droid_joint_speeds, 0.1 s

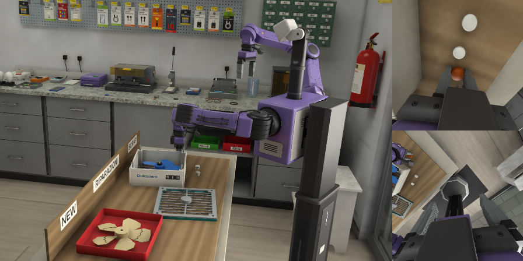R joints 154 34 65 94 96 128 -171, 408 -119 450, 0 0 -100, 0 -100 0, 94. L joints 96 32 66 82 -59 -83 112, 573 176 26, 0 0 -100, 65 -76 0, 29. Torso joints 721. Base. Camera -708 1564 787, 62 -73 -31, -75 -66 5

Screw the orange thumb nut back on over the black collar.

[0.00, 0.00, 0.00, 0.00, 0.00, 0.00, 0.00, 0.00, 0.00, 0.00, 0.00, 0.01, 0.00, 0.00, 0.00, 1.00, 0.000, 0.000, 0.000, 0.00]
